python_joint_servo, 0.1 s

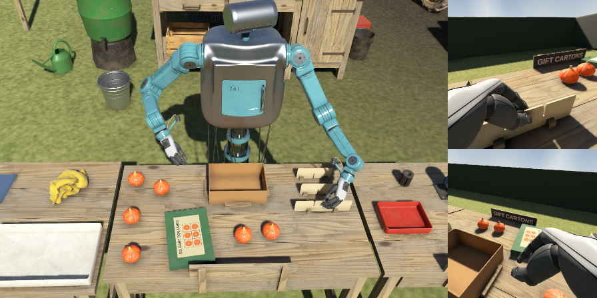R joints -21 40 12 124 64 -55 20, 352 -269 178, 0 57 -82, 100 0 0, 4, tips 15 33 124, 16 60 125, 6 43 74. L joints 22 27 5 55 75 -59 -26, 505 350 58, 0 -61 -79, -100 0 0, 0, tips 15 -41 125, 21 -55 126, 4 -55 125. Torso joints 424. Base. Camera 1632 -174 1468, -72 4 -69, 4 100 2
right.servo_j([-0.362, 0.695, 0.209, 2.161, 1.119, -0.961, 0.341])
right.gripper.move(0.004)
right.move_thumb(0.015, 0.033, 0.124)
right.move_index(0.016, 0.060, 0.125)
right.move_middle(0.006, 0.043, 0.074)
left.servo_j([0.377, 0.477, 0.086, 0.967, 1.308, -1.028, -0.447])
left.gripper.move(0.000)
left.move_thumb(0.015, -0.041, 0.125)
left.move_index(0.021, -0.055, 0.126)
left.move_middle(0.004, -0.055, 0.125)
torso.move(0.424)
base.move(0.000, 0.000, 0.000)

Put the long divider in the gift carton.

right.servo_j([-0.362, 0.695, 0.209, 2.161, 1.120, -0.961, 0.341])
right.gripper.move(0.003)
right.move_thumb(0.015, 0.034, 0.125)
right.move_index(0.016, 0.060, 0.126)
right.move_middle(0.006, 0.044, 0.074)
left.servo_j([0.364, 0.486, 0.086, 1.011, 1.300, -1.037, -0.410])
left.move_thumb(0.016, -0.052, 0.120)
left.move_index(0.020, -0.048, 0.123)
left.move_middle(0.004, -0.052, 0.123)
